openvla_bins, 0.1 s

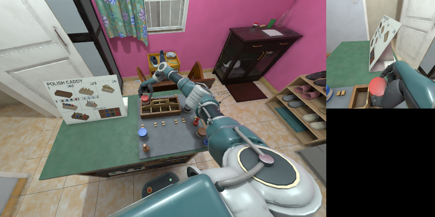R -124 -79 741, -16 92 35, -97 -22 12, 31, tips 15 15 124, 15 78 125, 6 44 63, -10 43 56, -22 42 51. Base. Head -22 55. Camera 701, 0 -57 -82

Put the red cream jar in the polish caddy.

128 130 131 128 128 128 41 128 128 128 128 128 128 128 128 128 128 128 128 128 128 128 128 128 128 128 128
